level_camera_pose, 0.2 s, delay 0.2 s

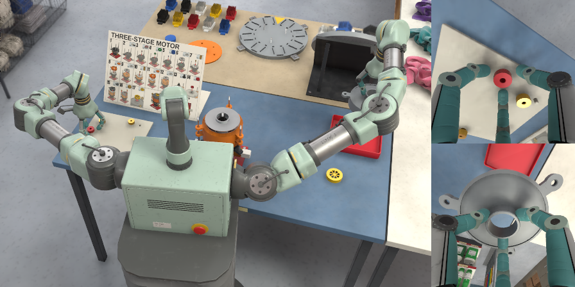R 514 1065 1200, 0 100 0, 91 0 -42, 43, tips 0 -30 145, 25 14 145, -26 15 145. L -504 1386 1363, 0 100 0, -69 0 72, 44, tips 0 30 147, 26 -15 146, -26 -15 147. Base. Camera 2211, 0 74 68, 100 0 0
R628766550500600500591500458043t500500500i500500500m500500500 L374847591500600500431500572044t500500500i500500500m500500500 B500500500

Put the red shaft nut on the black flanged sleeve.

R629766550500600500591500458028t499536480i462478472m544471461 L374847591500600500431500572040t500496500i497502500m504502500
